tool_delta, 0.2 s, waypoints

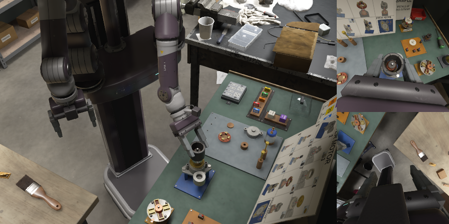R -308 764 666, 0 100 0, -93 0 -37, 94. L 69 938 701, 43 71 -56, -80 0 -60, 54. Base. Camera 1119, -3 73 68, 100 4 0

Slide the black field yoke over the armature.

R500500500 L487500512500500500491 B500500500
